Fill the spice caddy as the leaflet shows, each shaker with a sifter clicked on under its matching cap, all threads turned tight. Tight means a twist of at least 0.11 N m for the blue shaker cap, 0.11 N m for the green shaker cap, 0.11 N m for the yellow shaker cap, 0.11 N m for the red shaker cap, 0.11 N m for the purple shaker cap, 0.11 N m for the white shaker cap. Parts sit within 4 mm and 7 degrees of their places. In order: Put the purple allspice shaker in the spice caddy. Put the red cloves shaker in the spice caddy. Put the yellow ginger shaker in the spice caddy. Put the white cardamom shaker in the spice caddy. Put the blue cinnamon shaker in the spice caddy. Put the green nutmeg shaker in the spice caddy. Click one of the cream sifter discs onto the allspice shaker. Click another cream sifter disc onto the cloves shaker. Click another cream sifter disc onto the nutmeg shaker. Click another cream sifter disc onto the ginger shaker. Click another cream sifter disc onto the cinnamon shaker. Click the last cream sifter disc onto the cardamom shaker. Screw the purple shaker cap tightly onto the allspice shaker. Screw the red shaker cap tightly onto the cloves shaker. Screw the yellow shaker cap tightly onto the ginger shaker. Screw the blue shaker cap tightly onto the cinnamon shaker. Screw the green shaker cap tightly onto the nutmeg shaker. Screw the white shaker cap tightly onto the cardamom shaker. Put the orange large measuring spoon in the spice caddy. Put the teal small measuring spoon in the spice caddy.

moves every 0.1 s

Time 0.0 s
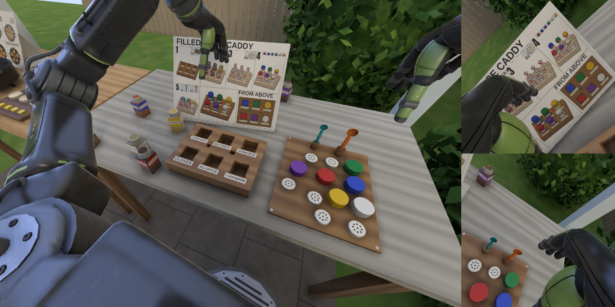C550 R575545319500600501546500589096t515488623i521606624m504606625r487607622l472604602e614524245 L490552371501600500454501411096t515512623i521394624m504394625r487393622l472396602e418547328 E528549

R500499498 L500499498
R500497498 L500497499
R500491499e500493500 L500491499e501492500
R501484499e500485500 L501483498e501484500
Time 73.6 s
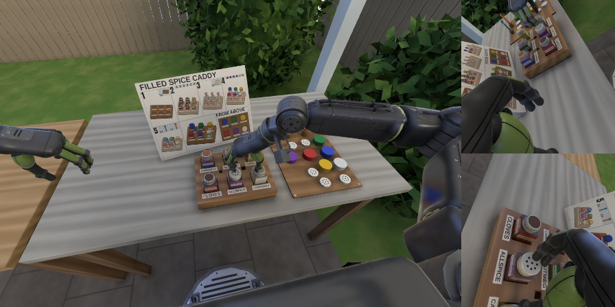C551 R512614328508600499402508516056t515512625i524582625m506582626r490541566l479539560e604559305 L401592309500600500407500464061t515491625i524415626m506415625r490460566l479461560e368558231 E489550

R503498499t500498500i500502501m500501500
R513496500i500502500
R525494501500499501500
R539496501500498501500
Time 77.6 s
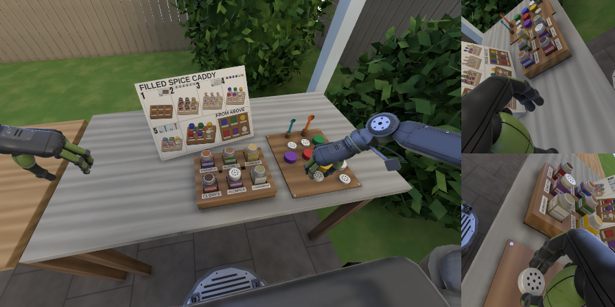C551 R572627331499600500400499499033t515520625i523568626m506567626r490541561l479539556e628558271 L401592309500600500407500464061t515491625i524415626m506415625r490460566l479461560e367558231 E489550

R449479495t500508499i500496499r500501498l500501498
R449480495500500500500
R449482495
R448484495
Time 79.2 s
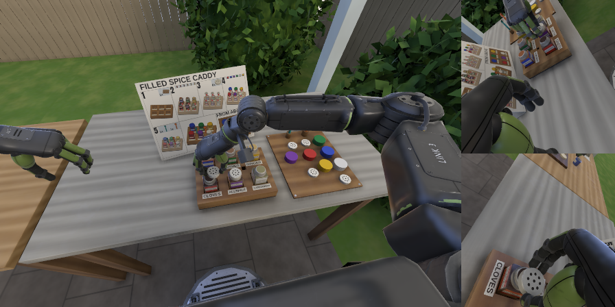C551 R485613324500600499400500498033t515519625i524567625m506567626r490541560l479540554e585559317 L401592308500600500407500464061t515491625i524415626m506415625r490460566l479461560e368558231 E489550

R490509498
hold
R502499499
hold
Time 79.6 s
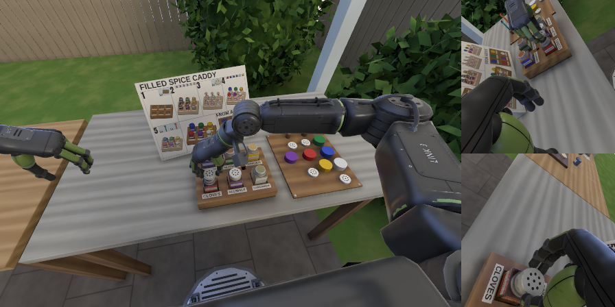C551 R483615323499600499400499498033t515519625i524567625m506567626r491541560l479540554e582560318 L401592308500600500407500464061t515491625i524415626m506415625r490460566l479461560e368558231 E489550

hold
hold
hold
R502499500
hold
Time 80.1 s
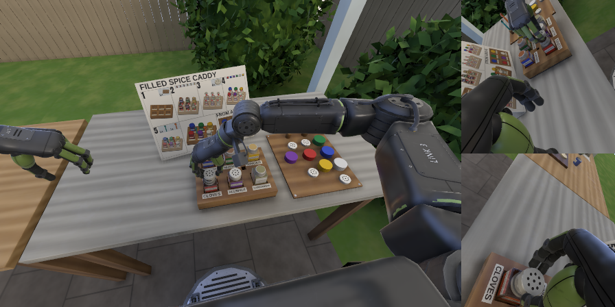C551 R483615324499600499400499498033t515519625i524567625m506567626r491541560l479540554e583560318 L401592308500600500407500464061t515491625i524415626m506415625r490460566l479461560e368558231 E489550

hold
hold
R499503498502500500500e498498501
R498506498503500500500e495498502
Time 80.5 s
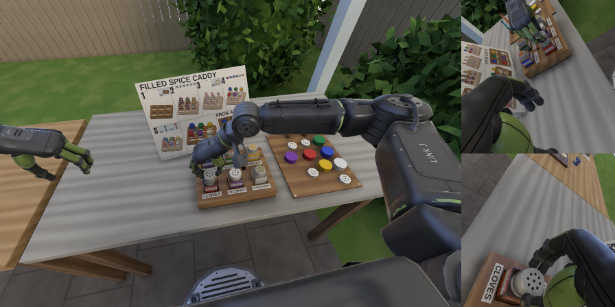C551 R483616323499600501400499498033t515519625i524567625m506567626r490541560l479540554e582560318 L401592309500600500407500464061t515491625i524415626m506415625r490460566l479461560e368558231 E489550

R499507498
R500508499502500500500 L501499499
R501508499
R501508499
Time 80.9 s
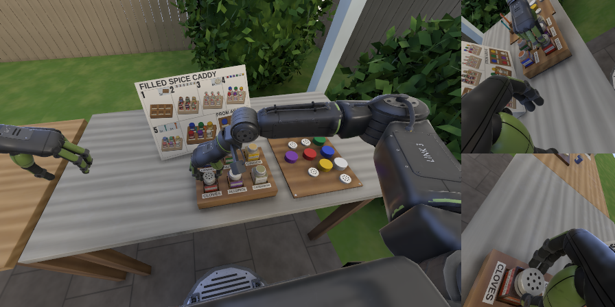C551 R482619323500600503400500498033t515519625i524567625m506567626r491541560l479540554e581560318 L401592309500600500407500464061t515491625i524415626m506415625r490460566l479461560e368558231 E489550

R501504500
R501501499
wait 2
Rt501506499i499498500m500497499r500500499l500500499
R502499499t500502500i500499500m500499500
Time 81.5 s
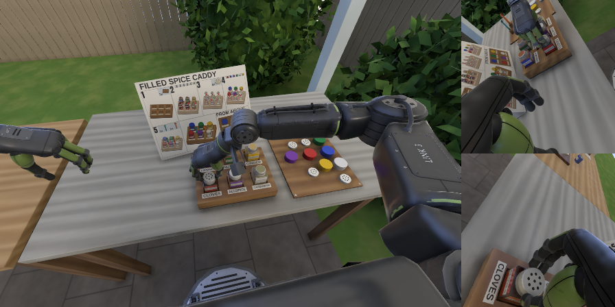C551 R482620324500600503400500498033t515519625i524567625m506567626r491541560l479540554e581561318 L401592309500600500407500464061t515491625i524415626m506415625r490460566l479461560e368558231 E489550

Rt500499500i500501500m500501500r500500501l500500501
R501498499t500497500i500503500m500503500r500500501l500500501
R501496499t500495500i500505500m500505500
R501492500t500486499i500516500m500519499r500500502l500500502
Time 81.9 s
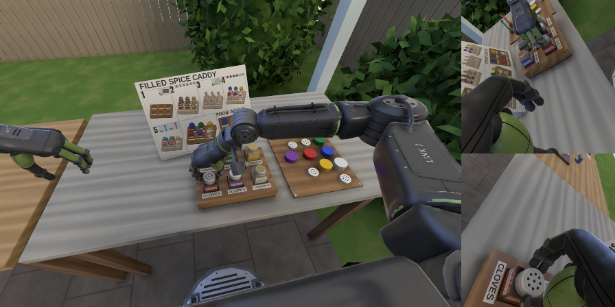C551 R482619323500600503400500498039t515516625i524570625m506570626r491541560l479540555e581561318 L401592309500600500407500464061t515491625i524415626m506415625r490460566l479461560e368558231 E489550

R501487500t500492500i500514500m500515500r500499503l501499503
R503485499t500496500m500510499r500498503
R511488499499500496500r500499503l500499502
R520493499498500492500t500502500l500500502
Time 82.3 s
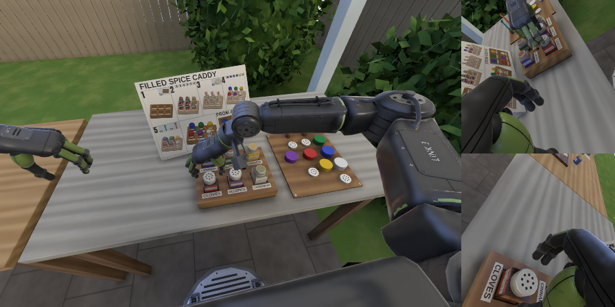C551 R484614324502600503400502498061t515509625i524584626m506584625r491540564l479539558e582558318 L401592309500600500407500464061t515491625i524415626m506415625r490460566l479461560e368558231 E489550

R522498499498500491500
R519503499498500492500r499500502
R512508499499500495500
R505511500
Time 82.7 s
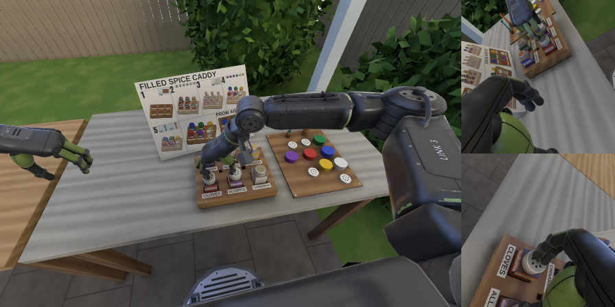C551 R492615324513599500401513498060t515510624i524584625m506584625r490540566l479539559e584556317 L401592309500600500407500464061t515491625i524415626m506415625r490460566l479461560e368558231 E489550

R502512499
R503516499
R503519500e497505501
R504521500i500503501
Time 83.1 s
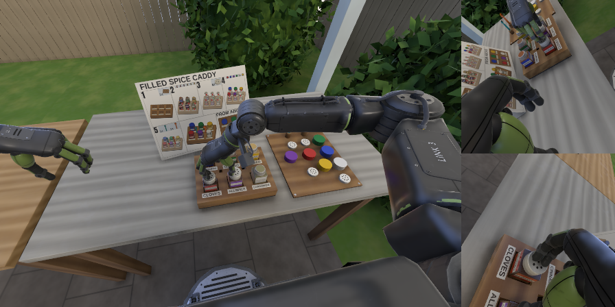C551 R491617325509600501400509498056t515510624i524580624m506580624r490540566l479539559e584558318 L401592309500600500407500464061t515491625i524415626m506415625r490460566l479461560e367558232 E489550

R505521500i500505501m500505502
R506519500i500507502
R506511500i500508502m500508503
R506502500i500509502m500508503
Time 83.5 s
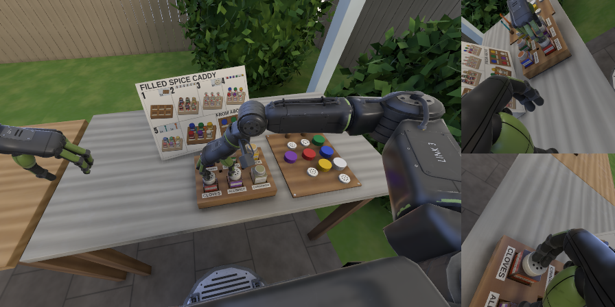C551 R491617325509600501400509498056t515510625i524581625m506581625r490540566l479539559e585558318 L401592309500600500407500464061t515491625i524415626m506415625r490460566l479461560e367558232 E489550

R504494499i500508501m500508502
R502487499i500507500
R500487498i500500499m500502500
Ri500496499m500497499
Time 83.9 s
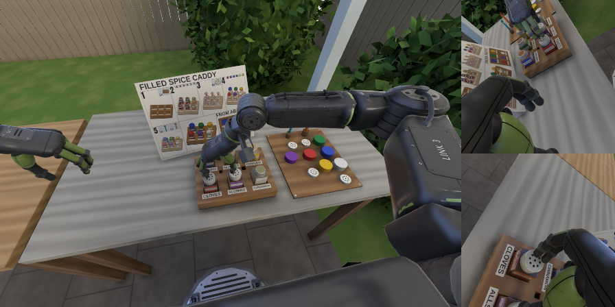C551 R492613323513599500401513498064t515510624i524589626m506588627r490540566l479539559e585555317 L401592309500600500407500464061t515491625i524415626m506415625r490460566l479461560e368558230 E489550

Rm500496499
Rm500496499
R504498501
R513495503500501500500
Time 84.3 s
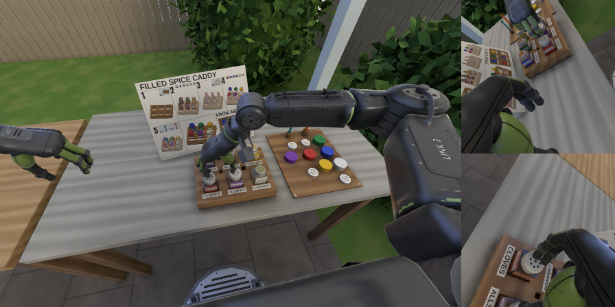C551 R492613324513599500401513498060t515510624i524584625m506584625r490540566l479539559e585555317 L401592309500600500407500464061t515491625i524415626m506415625r490460566l479461560e368558231 E489550

R526492505500502501500
R540493507500504502500e536497482
R551497509500505502500e545499473
R555501511500506502500e544502469
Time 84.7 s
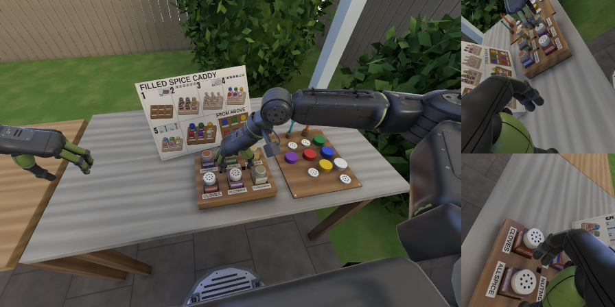C551 R508611327511599500401511503060t515510624i524584625m506584625r490540566l479539559e599554309 L401592308500600500407500464061t515491625i524415626m506415625r490460566l479461560e368558230 E489550

R555504511500506503500e541503466
R554505511500506503500
R554506511500506502500
R554507511500506502500
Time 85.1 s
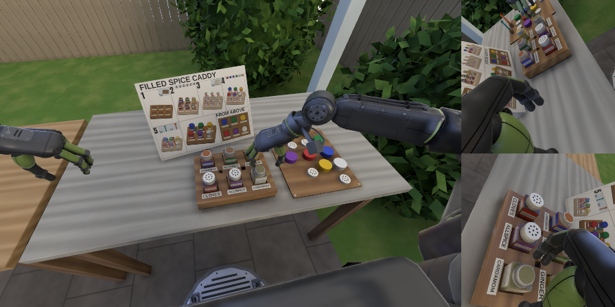C551 R531613332507600499401507513060t515510624i524584625m506584625r490540566l479539559e616556294 L401592309500600500407500464061t515491625i524415626m506415625r490460566l479461560e367558231 E489550

R554509511500506502500
R553510511500506502500
R553511511501506502500
R552513510501506502500
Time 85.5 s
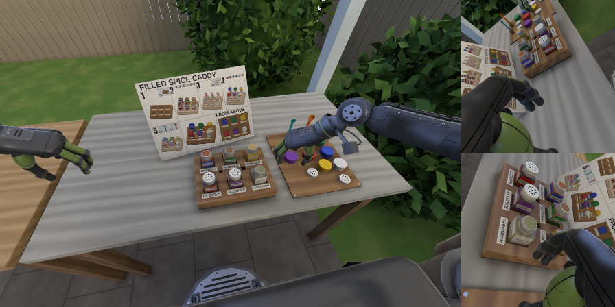C551 R553618338503600499402503522060t515510624i524584625m506584625r490540566l479539559e624557280 L401592309500600500407500464061t515491625i524415626m506415625r490460566l479461560e367558231 E489550

R551516510500506502500
R549519510500506502500
R546521509501505502500
R534522506501504501500
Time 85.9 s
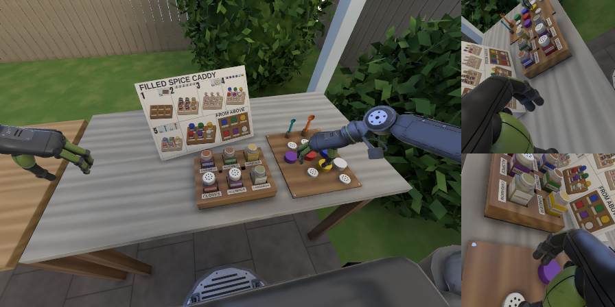C551 R574626342500600499405500530060t515510624i524584625m506584625r490540566l479539559e628558273 L401592309500600500407500464061t515491625i524415626m506415625r490460566l479461560e367558231 E489550

R520521504501503500500
R509513501
hold
hold
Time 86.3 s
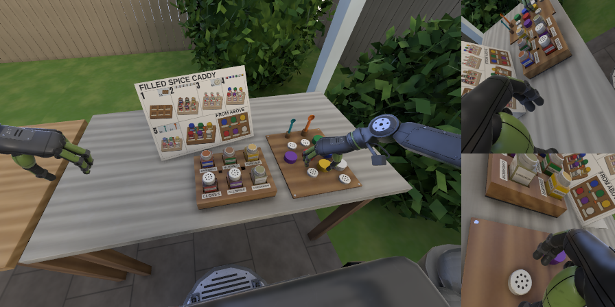C551 R580632344499600500405499532060t515510624i524584625m506584625r490540566l479539559e628559272 L401592309500600500407500464061t515491625i524415626m506415625r490460566l479461560e367558231 E489550

hold
hold
hold
R498499499
hold
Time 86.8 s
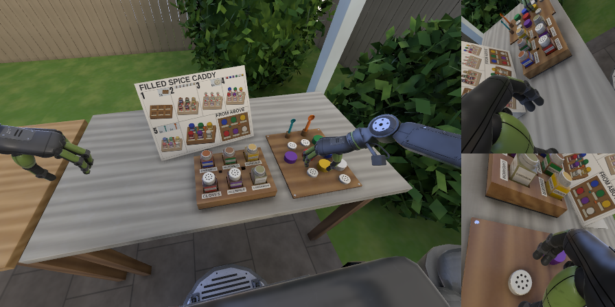C551 R580632343500600500405499532060t515510624i524584625m506584625r490540566l479539559e628559272 L401592309500600500407500464061t515491625i524415626m506415625r490460566l479461560e367558231 E489550

hold
hold
R499505499t500504500i500495500m500495500
R499512498500500501500
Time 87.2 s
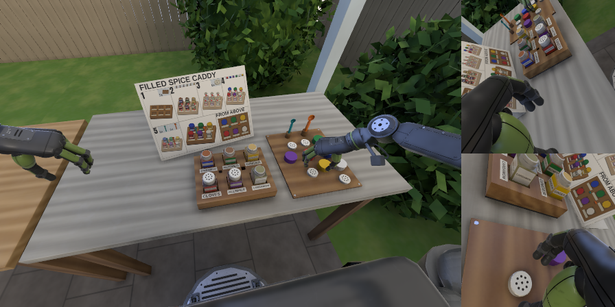C551 R579633344500600500405499532058t515510624i524583625m506583625r490540566l479539559e627559273 L401592309500600500407500464061t515491625i524415626m506415625r490460566l479461560e367558231 E489550

R499515498t500504500i500495500m500495500
R500515499t500504500i500495500m500495500
R500514499t500504500i500495500m500495500
R500511499t500504500i500495500m500495500e498500506
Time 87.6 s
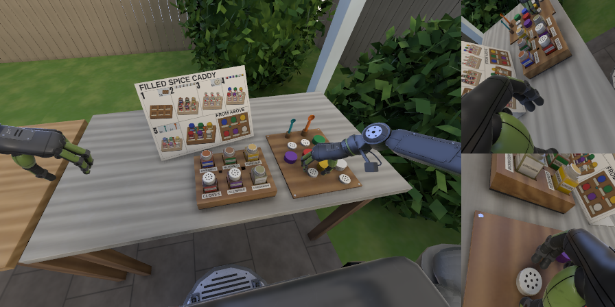C551 R579640343499600500405499532046t515515625i524577625m506576625r490540566l479539559e627561274 L401592309500600500407500464061t515491625i524415626m506415625r490460566l479461560e367558231 E489550

R500506499t500504500i500496500m500495500
Rt500504500i500496500m500495500
Rt500504500i500496500m500495500
Rt500505500i500496500m500495500
